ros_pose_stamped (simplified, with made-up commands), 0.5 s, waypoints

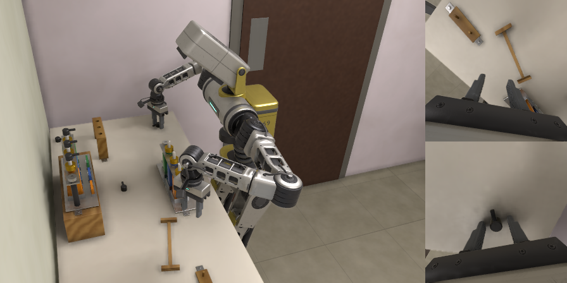R 233 -457 864, 0 0 -100, 39 -92 0, 47. L 300 344 1022, 0 1 -100, 60 -80 -1, 47. Base. Camera 600 1325 1983, -29 -78 -56, -95 33 3
right_pose: {position: {x: 0.2330, y: -0.4565, z: 0.8643}, orientation: {x: -0.980, y: -0.197, z: 0.000, w: 0.000}}
right_gripper: {position: 0.0469}
left_pose: {position: {x: 0.2999, y: 0.3442, z: 1.0224}, orientation: {x: -0.948, y: -0.317, z: 0.000, w: 0.003}}
left_gripper: {position: 0.0468}
base: {forward: 0.0000, left: 0.0000, turn_left: 0.000}

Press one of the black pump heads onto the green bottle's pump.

right_pose: {position: {x: 0.2324, y: -0.4562, z: 0.8644}, orientation: {x: -0.980, y: -0.197, z: -0.001, w: 0.001}}
right_gripper: {position: 0.0119}
left_pose: {position: {x: 0.3003, y: 0.3443, z: 1.0231}, orientation: {x: -0.948, y: -0.317, z: 0.000, w: 0.003}}
base: {forward: -0.0001, left: 0.0000, turn_left: 0.000}
